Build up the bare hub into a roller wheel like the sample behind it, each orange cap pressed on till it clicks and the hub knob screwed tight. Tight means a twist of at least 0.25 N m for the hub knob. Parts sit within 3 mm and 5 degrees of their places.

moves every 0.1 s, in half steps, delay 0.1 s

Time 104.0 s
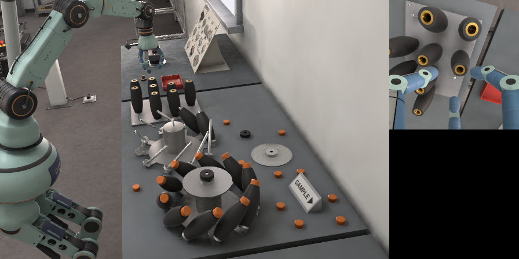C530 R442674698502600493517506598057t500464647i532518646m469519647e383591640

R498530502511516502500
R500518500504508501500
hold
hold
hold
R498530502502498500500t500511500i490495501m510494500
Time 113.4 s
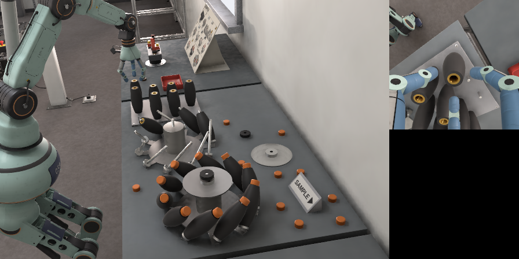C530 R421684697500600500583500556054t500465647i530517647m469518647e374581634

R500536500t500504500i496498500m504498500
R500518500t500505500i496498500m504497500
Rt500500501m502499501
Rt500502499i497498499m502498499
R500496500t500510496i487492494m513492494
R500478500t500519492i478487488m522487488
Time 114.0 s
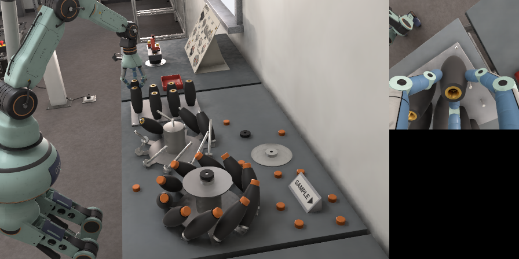C530 R422691697500600500583500556040t500471647i524514647m476514647e377584637

R500452500504500499500t500521491i476487487m524486487
R500424498514500497500
R501404494522500497500t500519492i479487488
R499404476526500497500t500518492m522486488
R501410457525500495500
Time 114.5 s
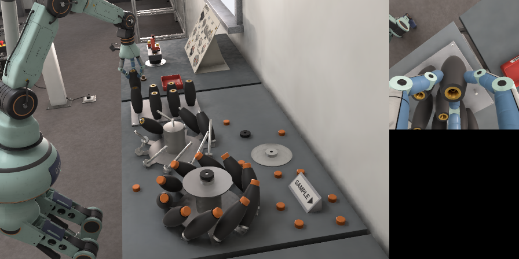C530 R422678696502600507583495556036t500473646i521513645m478513645e372577629

R504424434524500497500i480488489m521487489
R505436419524500497500
R507450407523500495500
R505462401522500495500
R505472399520500498500
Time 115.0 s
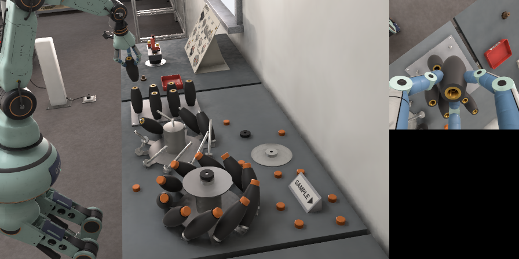C530 R423656678506594533582476553036t500473646i521512645m478513645e357565606

R505482397518498498500
R507490396516498497500
R506494394516500497500
R507500396516500497500
R506504394516500497500
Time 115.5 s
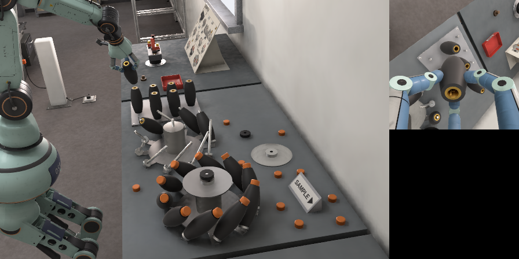C530 R424651650509587549581465548036t500473646i521512645m478513645e343561596

R507508396514500499500m521486489
R506514394512500499500
R507518396510498498500
R507518396510498498500
R507522396510500500500
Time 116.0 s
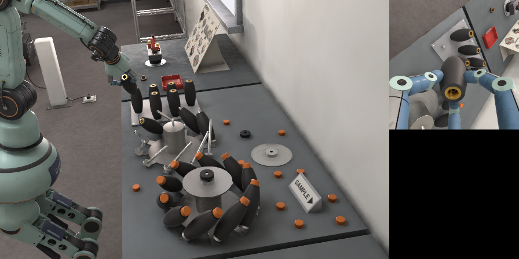C530 R426654621511579561579456542036t500473646i521512645m478513646e345562597

R507526398508500500500
R505528401506500499500
R505530401506500499500
R505532399506498501500
R507534398504498501500
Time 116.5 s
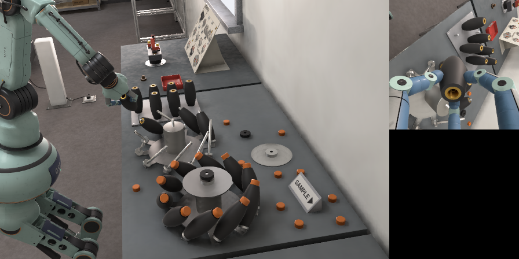C530 R428660593513573567578451538036t500473646i521512645m478513646e360566589

R507536407
R505536419502500500500
R504532444
R502524473
R500514492
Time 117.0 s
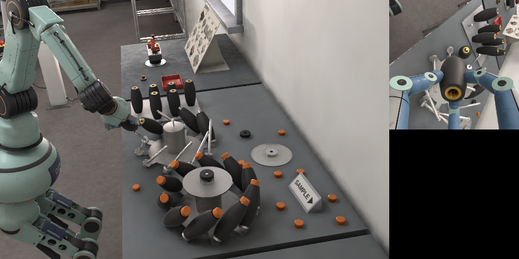C530 R430669570513570570578449537036t500473646i521512645m477513646e372573574

Ri481487489m521485488
R500500500
hold
hold
R501504506
R502510510
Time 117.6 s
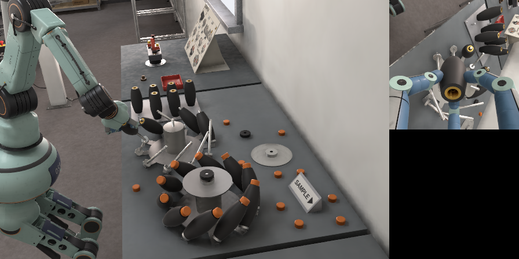C530 R430671569512571569578450537036t500473646i521512645m477513645e373574573

R501514514
R501516516500500502500
R503524522
R505534534
R508548549
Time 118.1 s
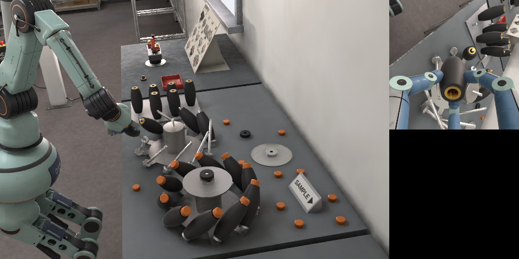C530 R431676574512571569579451537036t500473646i521512645m477513645e374575574

R511560561
R512566565
R509562561
R506548548
R505534534
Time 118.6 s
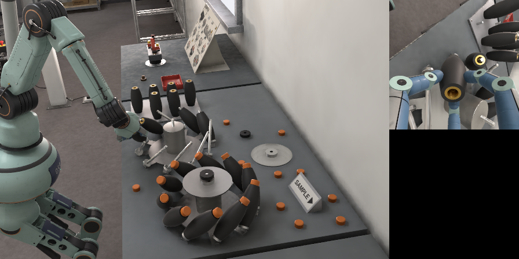C530 R434693590512571570579450537036t500473646i521512645m477513645e382579576

R501518516
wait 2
Rt500514495i485489493m516488492
Rt500505499i495496498m506496498
R498498498t500499500i501501500m499500500
R499496494t500497500i503502500m497501500
R496482482498500500500t500496500i503502500m497502500
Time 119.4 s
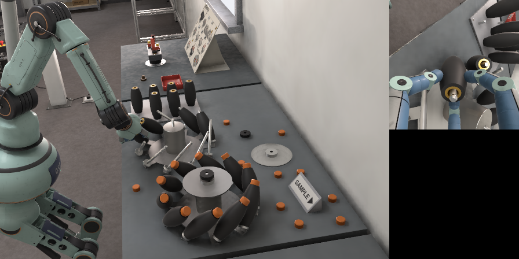C530 R434696593512571570578450537038t500472646i522513646m476514646e385581577

R495466466494500501500
R492450444484500503500i504502500m498501500
R492444424471502506500t500499500i504502500m498501500
R497456409463504508500t500499500
R502480402463504510500i502501501m498501501
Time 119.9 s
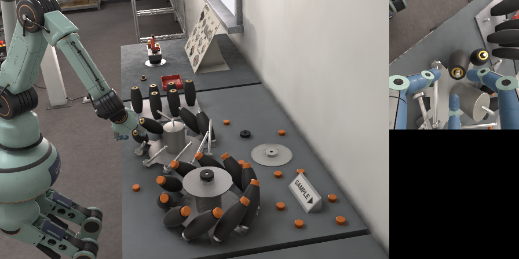C530 R433686581511579560580457542046t500468646i526516646m473516646e376575578

R507506398463504510500t500499501
R512528401463506508500
R513544409461504508500t500499500
R515558415461504508500
R516570423461504508500
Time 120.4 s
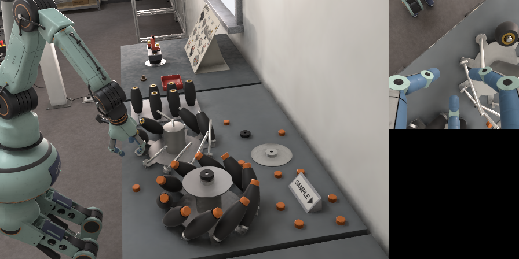C530 R434689554506595530585480549050t500467647i528517647m471517647e376576576

R517574435463504508500
R513568456471504506500
R508556478478504505500
R503530493
R500510498496500499500
